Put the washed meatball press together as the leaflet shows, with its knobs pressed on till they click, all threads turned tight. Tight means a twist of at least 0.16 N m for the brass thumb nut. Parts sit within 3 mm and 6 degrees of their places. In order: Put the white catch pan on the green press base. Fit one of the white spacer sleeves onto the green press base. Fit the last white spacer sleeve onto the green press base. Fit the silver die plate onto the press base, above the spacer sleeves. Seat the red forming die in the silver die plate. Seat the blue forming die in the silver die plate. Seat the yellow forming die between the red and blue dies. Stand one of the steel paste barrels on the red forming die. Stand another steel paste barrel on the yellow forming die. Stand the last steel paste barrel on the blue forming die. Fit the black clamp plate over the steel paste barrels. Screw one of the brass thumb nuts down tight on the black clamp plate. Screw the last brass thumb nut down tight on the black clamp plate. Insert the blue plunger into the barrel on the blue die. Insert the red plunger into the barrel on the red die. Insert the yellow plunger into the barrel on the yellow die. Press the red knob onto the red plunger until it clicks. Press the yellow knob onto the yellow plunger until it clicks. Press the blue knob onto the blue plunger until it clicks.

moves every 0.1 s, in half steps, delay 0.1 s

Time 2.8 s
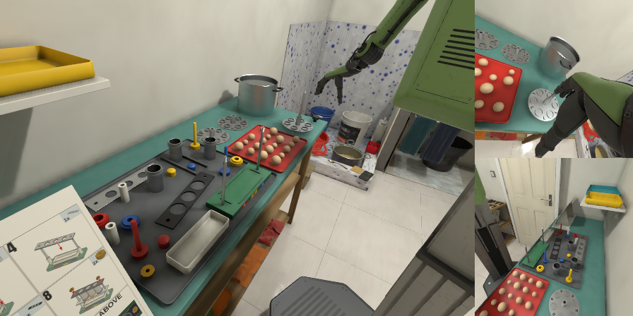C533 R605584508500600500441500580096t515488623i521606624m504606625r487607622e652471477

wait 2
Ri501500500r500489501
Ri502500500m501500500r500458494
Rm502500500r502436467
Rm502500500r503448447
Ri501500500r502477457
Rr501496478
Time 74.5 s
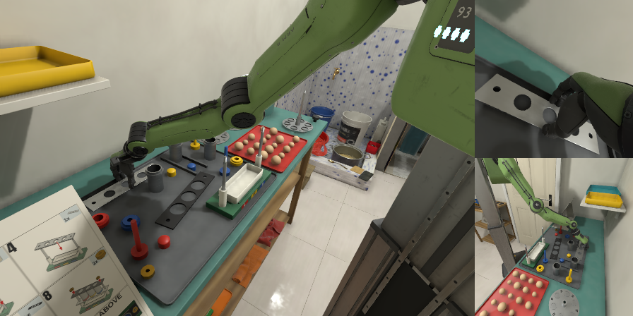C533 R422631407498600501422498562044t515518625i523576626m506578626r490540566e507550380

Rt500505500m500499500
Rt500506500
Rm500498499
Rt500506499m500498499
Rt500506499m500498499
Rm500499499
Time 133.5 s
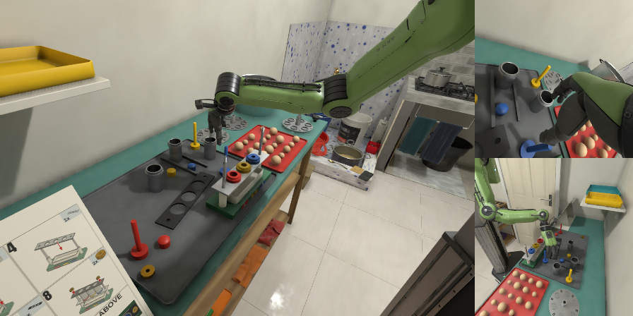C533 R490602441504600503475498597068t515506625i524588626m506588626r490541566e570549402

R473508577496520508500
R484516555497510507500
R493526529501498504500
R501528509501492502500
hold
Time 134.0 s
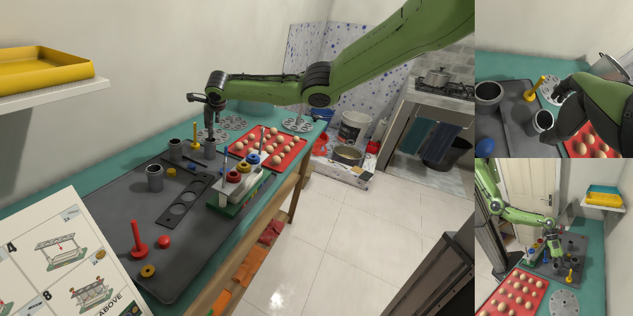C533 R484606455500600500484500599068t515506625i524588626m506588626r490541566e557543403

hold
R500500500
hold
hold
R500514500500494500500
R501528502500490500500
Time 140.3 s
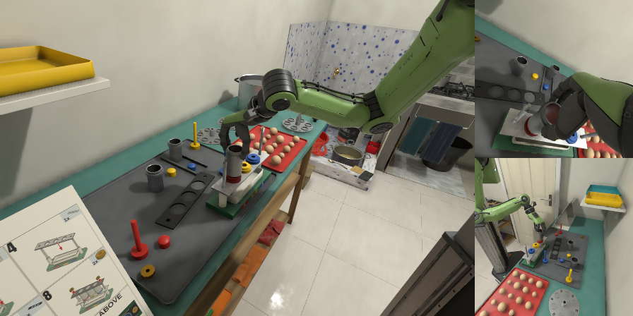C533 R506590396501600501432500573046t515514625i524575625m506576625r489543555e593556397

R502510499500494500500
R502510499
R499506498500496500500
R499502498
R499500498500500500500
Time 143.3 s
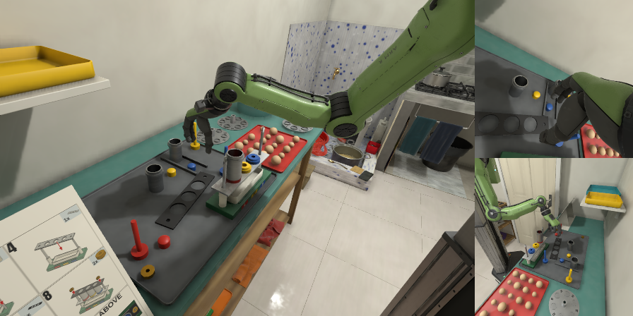C533 R478591405502600500432501573067t515506624i524587625m506588625r490541566e570557391

R402536517499482503500
R402534509499480503500
R408532500499480503500
R421528494501480504500
R434526489501482504500
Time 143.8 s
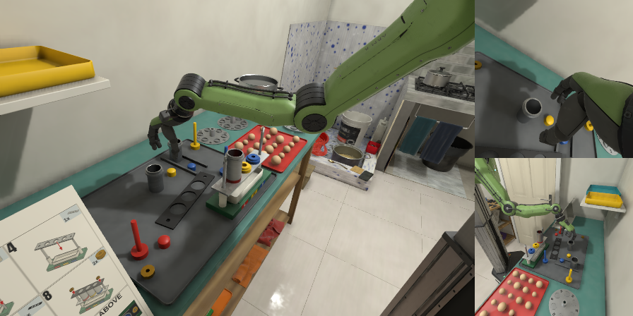C533 R454600407501600500421501561067t515506624i524587625m506588625r490541566e548551383

R459530490499486503500
R481536494501492502500
R497528499501496502500
hold
hold
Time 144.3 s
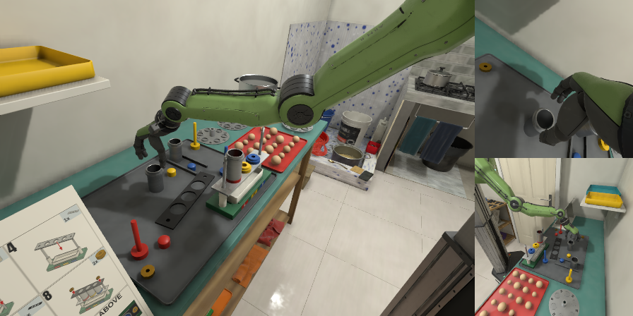C533 R446607405500600500416500554067t515506624i524587625m506588625r490541566e539546379

R502500499500500500500
hold
R500512500
R498526501500498500500
R497534499500496500500
R499534498500496500500
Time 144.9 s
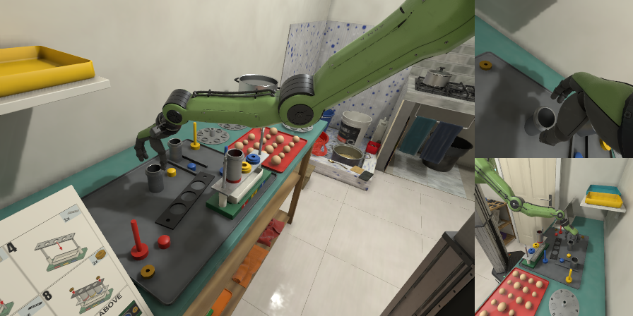C533 R446611405500600500415500553067t515506624i524587625m506588625r490541566e537545378

R500530500500496500500
R501524502
R500512500
R500504500
hold
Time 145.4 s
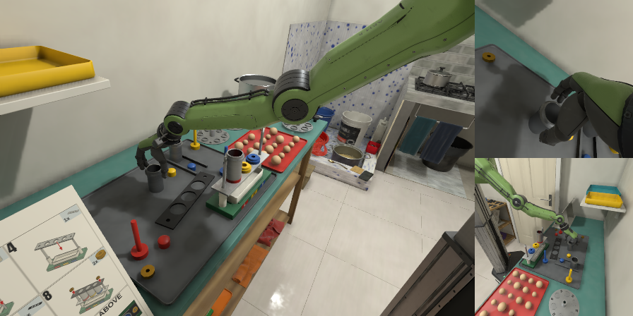C533 R446617405500600500414500551067t515506624i524587625m506588625r490541566e535543377

hold
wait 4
R503500501
hold
hold
hold
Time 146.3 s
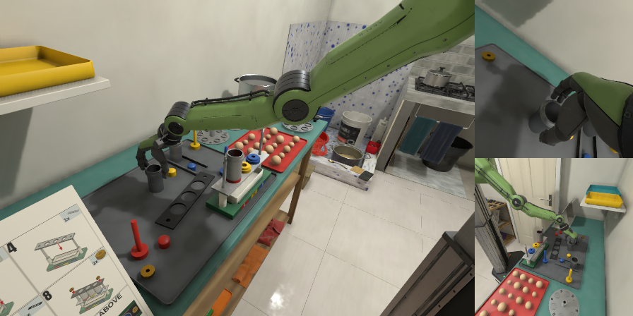C533 R447617405500600500414500551067t515506624i524587625m506588625r490541566e535544377

R497498499t500505500i500495500m500495500
R497498499500498500500
Ri500495500m500495500
Rt500504500i500495500m500495500
R502500499500500500500t500504500i500495500m500495500
Rt500504500i500495500m500495500
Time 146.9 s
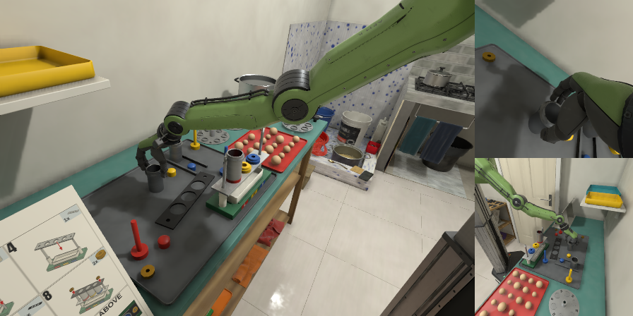C533 R446617405500600500414500550056t515511624i524581625m506582625r490541566e535543377

Rt500504500i500495500m500495500
Rt500504500i500499500m500495500
Rt500503500i500498500m500498500
Rt500510499i499495500m500496499r500500498
Rt501518498i499492499m500493498r500500497
Rt501520496i499491498m500492497
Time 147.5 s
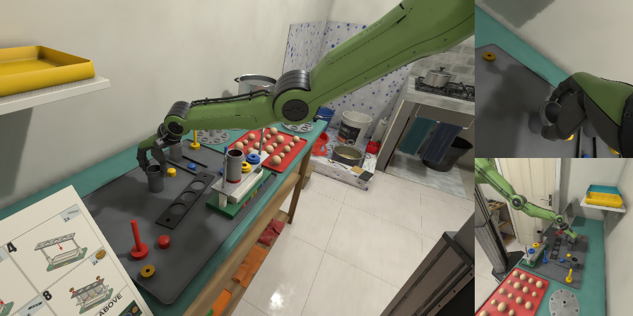C533 R446617405500600500414500550048t515514625i524577626m506577626r490541565e535543377

R497496499t502521496i499489498m500490497r500500497
R498480501500502500500r500500497
R502462503500506500500
R521450517500514500500r500500497
R542448529499522498500
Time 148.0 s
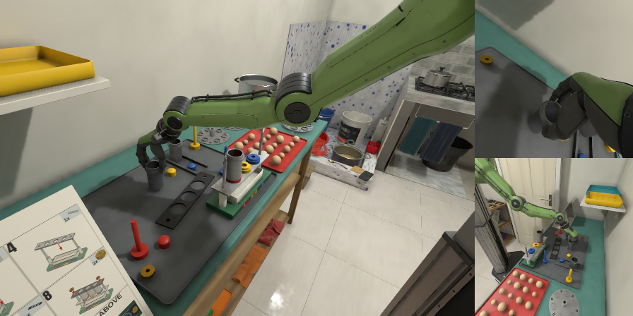C533 R447612406500600500415500553046t515516624i524577625m506576625r490541560e537545378

R564450541498530497500
R581454544499536498500r500501498
R592452539499536498500
R594448527502536499500
R595442515503534501500t501520497i499488498r500501499
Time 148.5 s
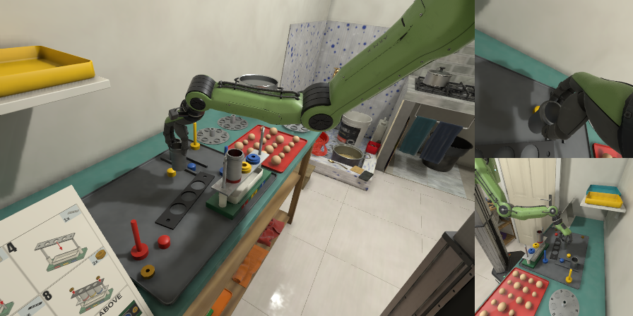C533 R466600416501600499434502575046t515516624i524577625m506576625r490542557e554552388

R597442503504532499500
R597442496504528499500
R597444489506528501500
R597446482507526503500
R596448477507524503500
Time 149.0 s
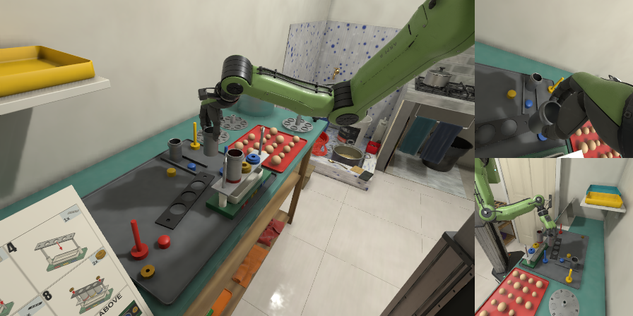C533 R493584416500600503458497591046t515515625i524576625m506576625r490542556e577552401

R597450472506524501500
R593460470504524502500
R575486475498528501500
R550516485494528499500
R523540494491522497500
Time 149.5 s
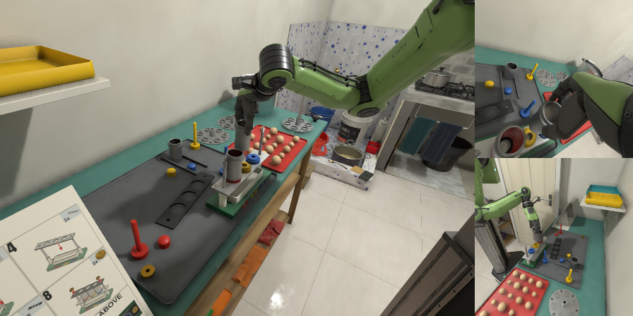C533 R513577410498600505477495597046t515515625i524576625m506576625r490542556e588549406

R506552498491512497500
R499544498494500499500
R500528500497490499500
R502512499
R502502499500496500500
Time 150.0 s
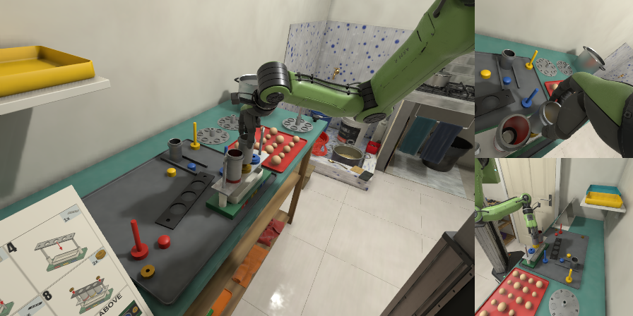C533 R515588410500600500481500598046t515515625i524576625m506576625r490542556e591552403

R499498498
hold
hold
hold
hold
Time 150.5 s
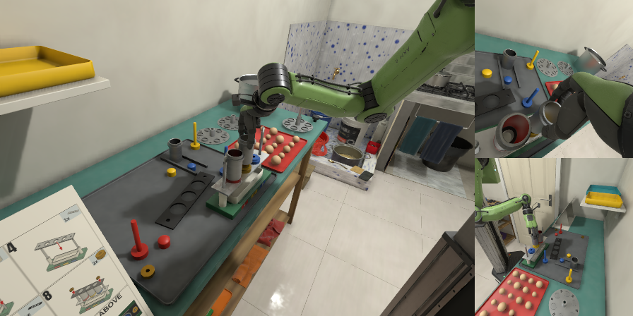C533 R515588410500600501480500598046t515515625i524576625m506576625r490542556e591552403

R501496497
hold
hold
hold
R499502498
R499506498498498501500
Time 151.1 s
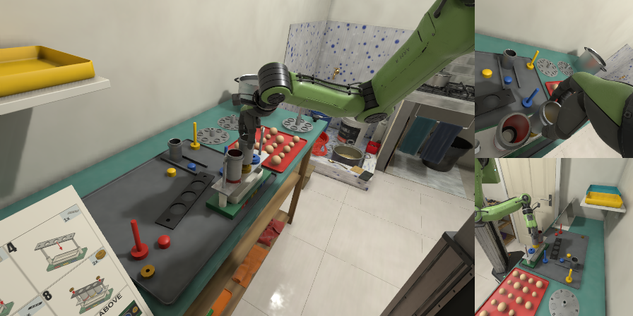C533 R515587409500600500480500598046t515515625i524576625m506576625r490542556e591552403

R498508497
R499510496498498501500
R501510497498496501500
R501510497500494500500
R500510500500494500500
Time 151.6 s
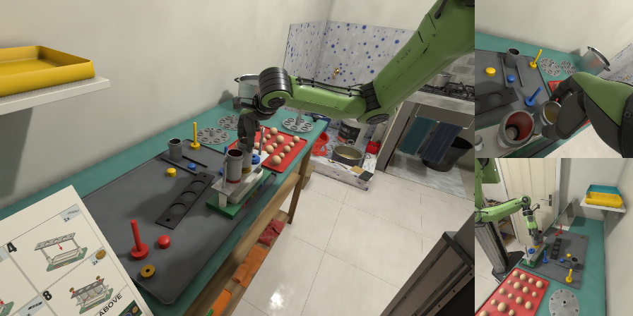C533 R515590409499600499477501597046t515515625i524576625m506576625r490542556e593552403

R500510500500494500500
R499508498500494500500
R501504497
R501500497500496500500
R499498498t502521496i498489498m500491498r500501499
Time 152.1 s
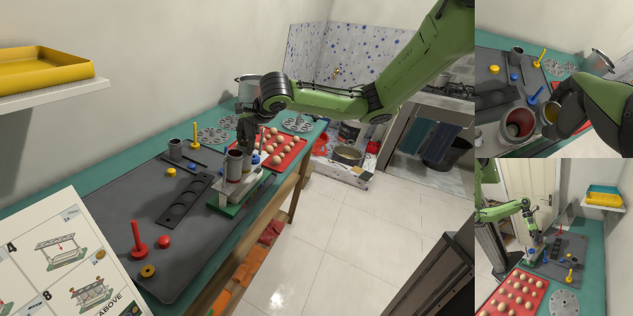C533 R515593409500600499473501596046t515515625i524576625m506576625r490542556e594552403

R499498498
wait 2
R501500497t501510499i499494499m500495499
Rt499500500i501500500m500499500
Rt500498500i500502500m500501500
Rt500498500i500503500m500503500
R500500500t500497500i500504500m500504500
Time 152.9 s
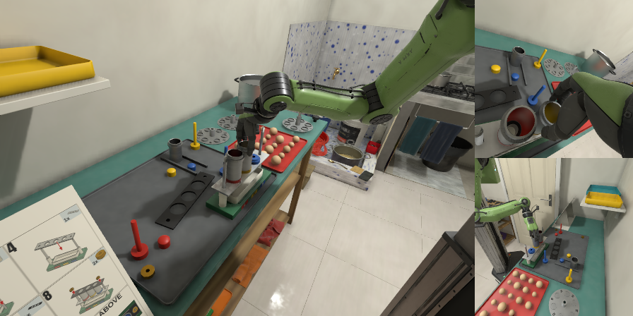C533 R515593409500600499472501596050t515513625i524578625m506578626r490543556e594552403

Rt500493500i500507500m500508500r500499503
Rt500493500i500508500m500509500r500499505
Rr500499505
Rr500499505
Rr500499505
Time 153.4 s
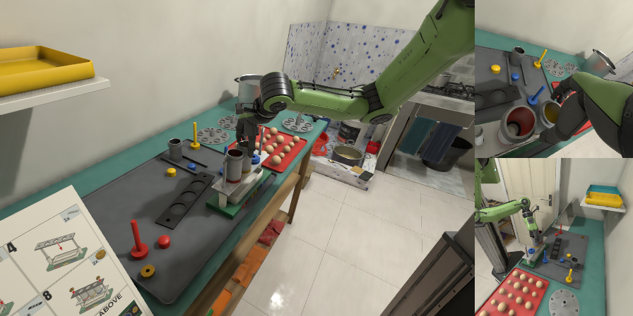C533 R515593409500600499472501596067t515506625i524587625m506588626r490542560e594552403

Rr500499504
Rr500499503
R500494500500504500500
R500486500500510500500
R499472498500516500500
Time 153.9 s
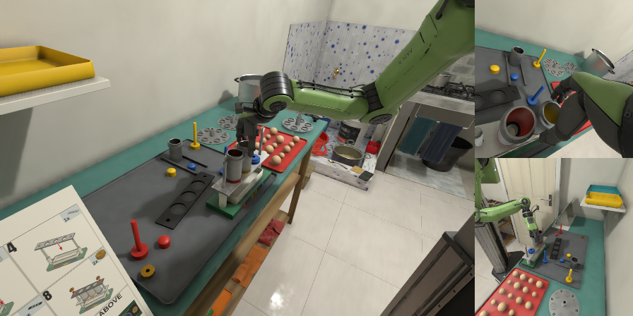C533 R515592409500600499474501597068t515505625i524588625m506588625r490541566e594552403

R499458498501522502500t500501500
R493448500503512501500
R480442502507492500500
R456460503506476498500
R430494507501468497500
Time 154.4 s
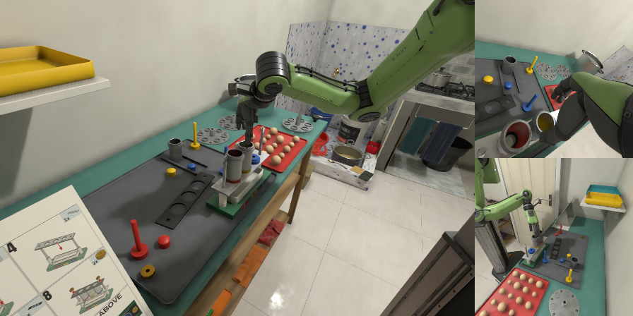C533 R512580409499600502479498598067t515506625i524588625m506588625r490540566e588551404

R410526506495468496500
R400542503493468497500
R398546500493468497500
R399546494494466499500
R402544488496464501500
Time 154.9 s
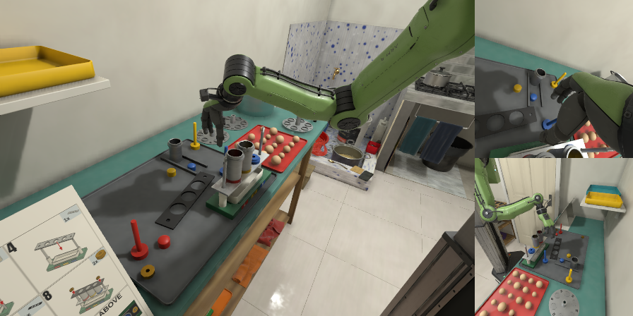C533 R488588410503600498452503588067t515506625i524588625m506588625r490540566e574554397

R401542480496464501500
R401538473498462501500
R404536467499462503500
R411530462501464504500
R420526458501466504500
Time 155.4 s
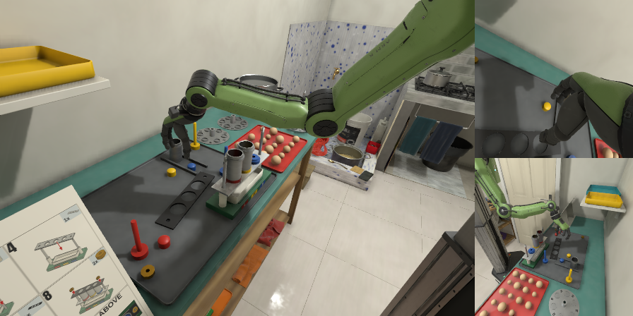C533 R463598404504600497426505567067t515506625i524588625m506588625r490540566e556554385

R430520458503468505500
R440514459503472505500
R452508465503478505500
R463506472502482503500
R475504478502488503500
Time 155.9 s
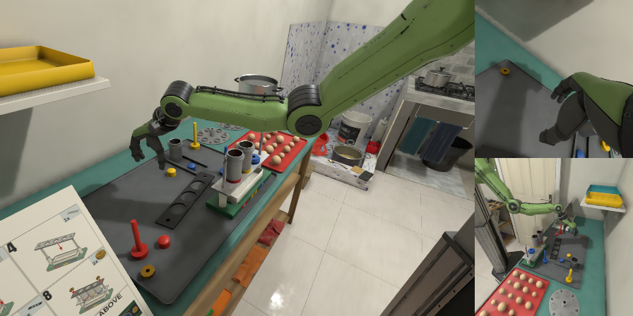C533 R447602394501600500412501547067t515506625i524588625m506588625r490540566e543550376

hold
R498500497
hold
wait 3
R500502500
hold
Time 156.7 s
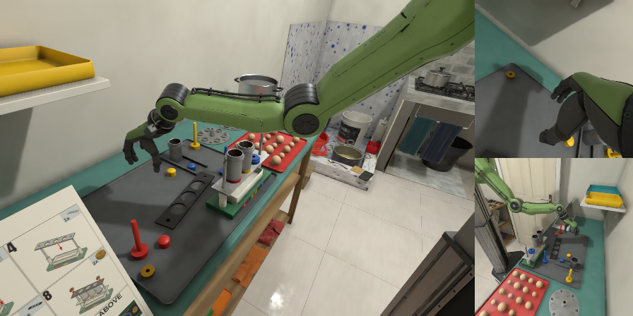C533 R445602392500600500410500544067t515506625i524588625m506588625r490540566e540549374

hold
hold
B503500496
B510500483
B520499465
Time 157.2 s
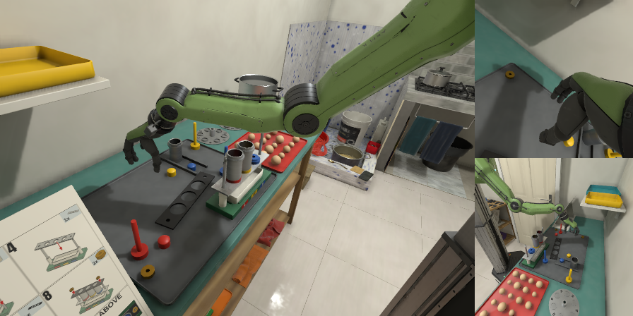C533 R445602393500600500410500544067t515506625i524588625m506588625r490540566e540549374

R497504502 B529499448
B536498436
R498504504 B540497430
B541497427
B537497435
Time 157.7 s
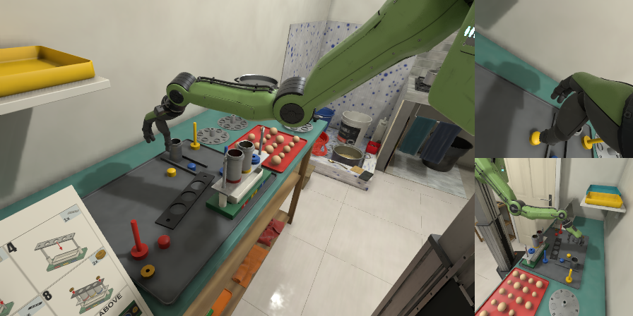C533 R448602426500600500421500562067t515506625i524588625m506588625r490540566e538549386

B531498445
B523499460
R501496496 B514499477
hold
R501496496
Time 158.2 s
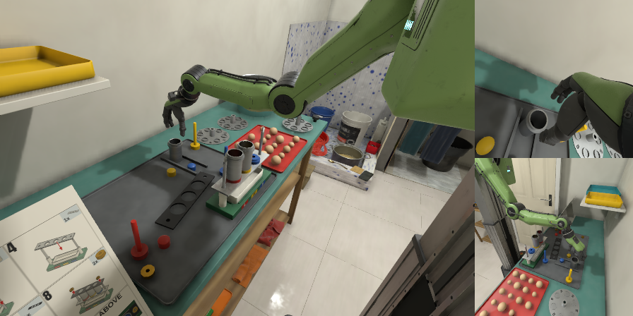C533 R455603450500600500432500573067t515506625i524588625m506588625r490540566e538549398

hold
hold
hold
hold
hold
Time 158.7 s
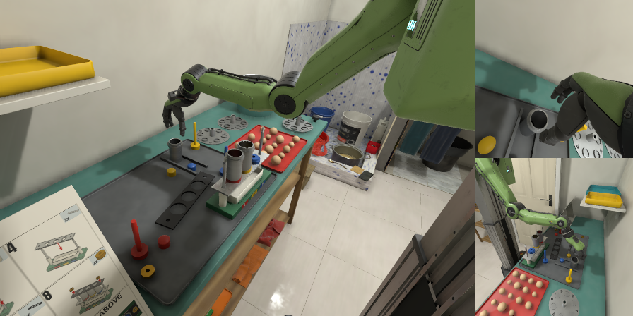C533 R455602449500600500431500573067t515506625i524588625m506588625r490540566e538549398

hold
R498520496500498500500
R493542495500496500500
R493554495500494500500
R495554497500494500500
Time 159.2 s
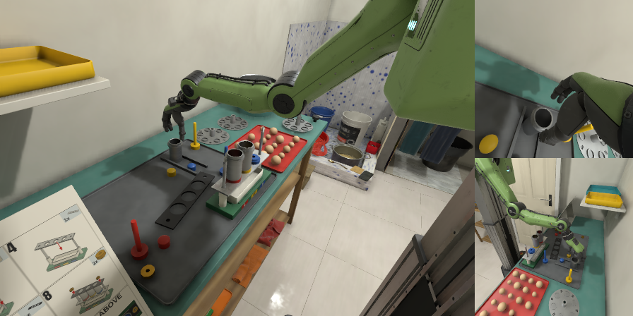C533 R454608448500600500430500571067t515506625i524588625m506588625r490540566e537549398

R498546496500496500500
R498532499
R500518500500498500500
hold
hold
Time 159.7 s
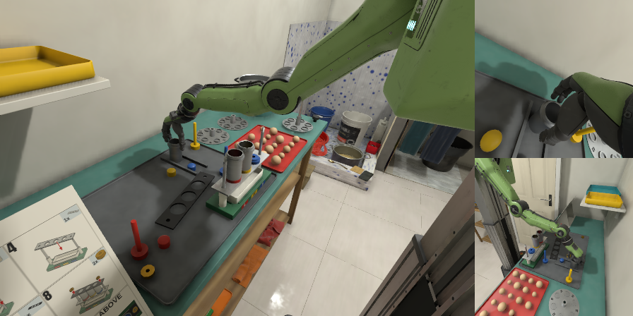C533 R453617448500600500428500569067t515506625i524588625m506588625r490540566e533546397

hold
R503500500t500503500i500496500m500496500
Rt500504500i500495500m500495500
Ri500495500m500495500
R500498500t500504500i500495500m500495500
Rt500504500i500495500m500495500
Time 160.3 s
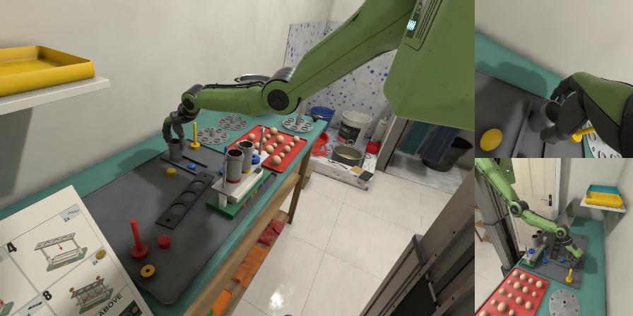C533 R454617448500600500428500569059t515509625i524583625m506584626r490540566e533547397

Ri500495500m500495500
Rt500504500i500495500m500495500
Rt500504500i499500500m500495500
Rt500499500i500501500m500499500
Rt500506499i500496499m500497499
Rt500514498i500492499m500494498r500500497
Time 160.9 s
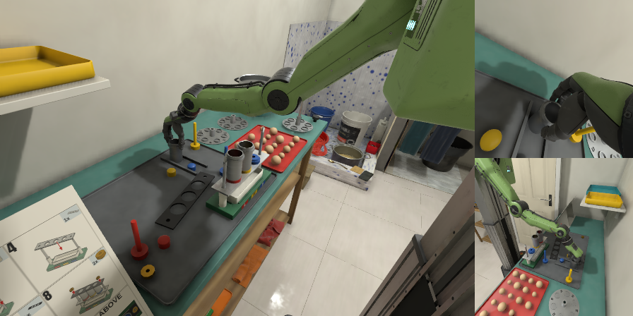C533 R454617448500600500428500569051t515513625i524579626m506578626r490540566e533547397

Rt501520497i499490499m500491497
Rr500500497
Rt501520497i499490499m500490498r500500497
hold
Rr500500497
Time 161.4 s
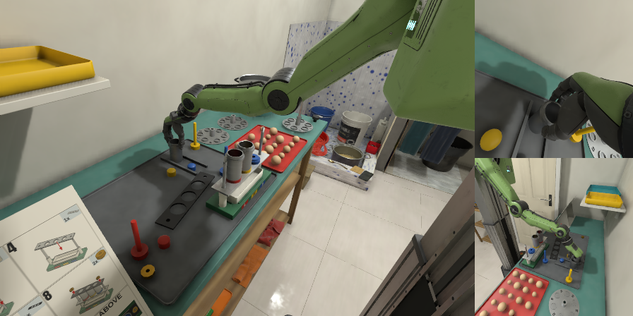C533 R454617448500600500428500569047t515515624i524576625m506576625r490541562e533547397

Rr500501497
hold
Rr500501497
hold
hold
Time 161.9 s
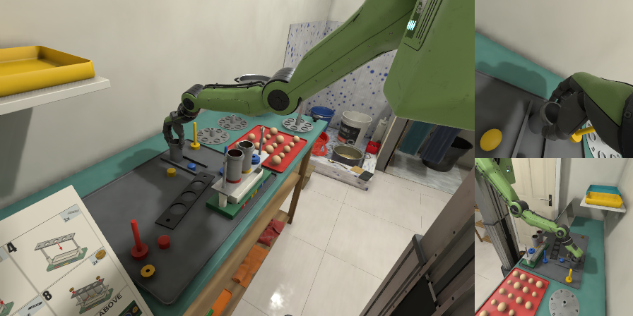C533 R454617448500600500428500569046t515515624i524576626m506576625r490542558e533547397

R500480500500502500500r500501499
R500458500
R502434501502506501500
R512420501500508500500
R542420503498516499500
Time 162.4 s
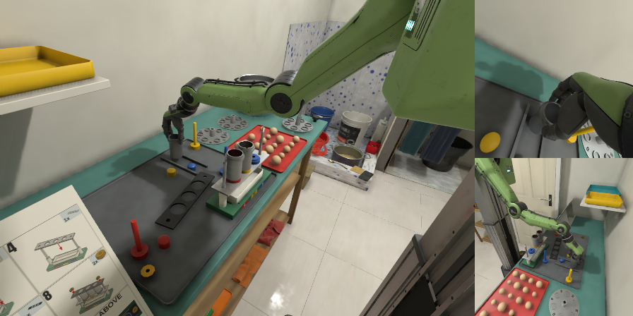C533 R454608448500600500430500571046t515515624i524576626m506576626r490543556e538549398

R575432501497524498500
R597450494497530498500
R604456487498530499500
R604462477498528499500
R602460469500526500500t503520496i498490498m500490497
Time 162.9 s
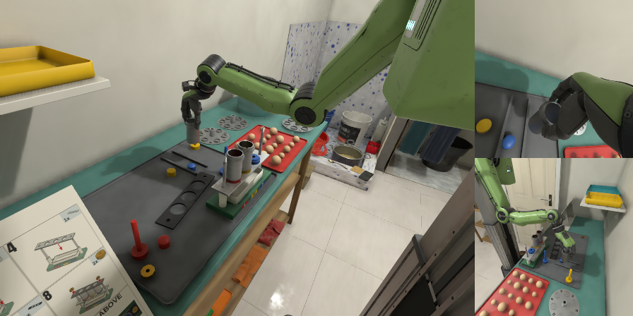C533 R472594447501600498445502584046t515515624i524576626m506576626r490543556e554556400

R598460461501522498500
R597460456501520498500
R593458450500520500500
R591458447500518500500
R591458444501516498500t500520497
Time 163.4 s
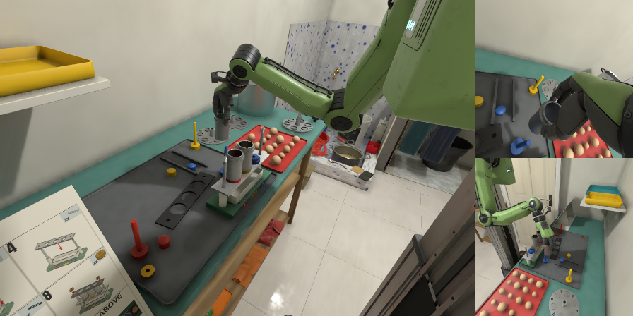C533 R498584437500600499463501593046t517515624i524576625m506576625r490543556e577558402

R589462443501514498500
R583478444
R573498448500500500500
R546526466500488500500
R518548485498480499500
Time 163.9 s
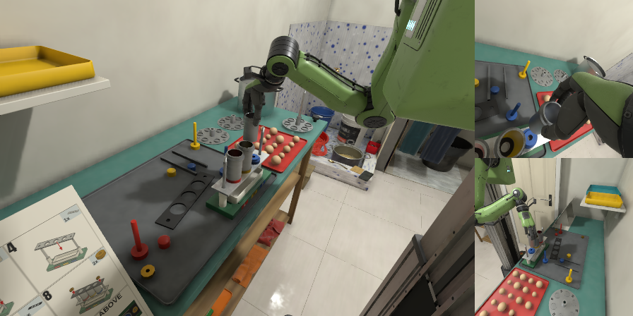C533 R520577424500600500471500596046t516515624i524576625m506576625r490543556e597554403

R502554497498480499500
R497544498498484499500
R498524499500490500500
hold
hold
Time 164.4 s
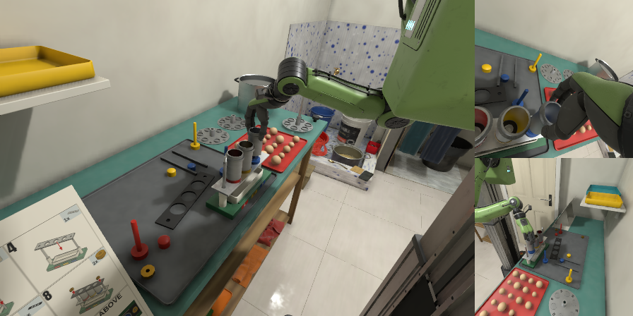C533 R522588422500600500458500591046t516515624i524576625m506576625r490543556e606553400

R500498497
hold
hold
hold
R500498497
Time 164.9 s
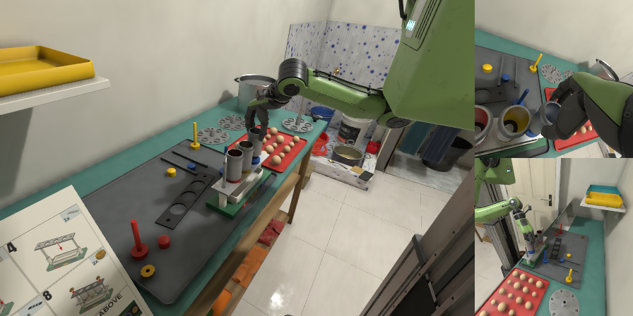C533 R522588422500600500458500591046t516515624i524576625m506576625r490543556e607553400

hold
hold
R498498499500500500500
hold
R500500497
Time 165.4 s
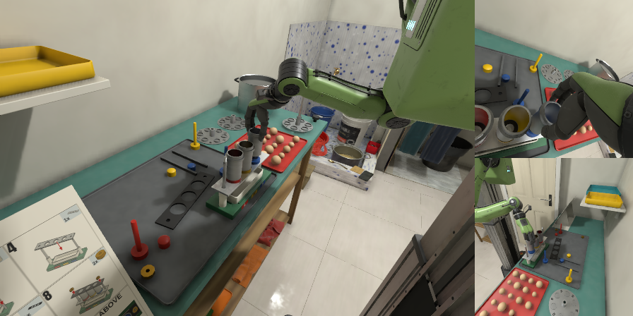C533 R522588422500600500458500591046t516515624i524576625m506576625r490543556e606553400

R500504497499498502500
R501510498
R501510498499498502500
R501510498499498502500
R500510497499496502500
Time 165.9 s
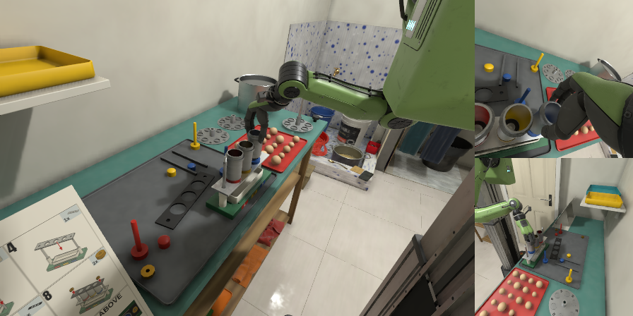C533 R522589422499600499457500590046t516515624i524576625m506576625r490543556e607553400

R500510497
R501510498500496500500
R501508498500496500500
hold
hold
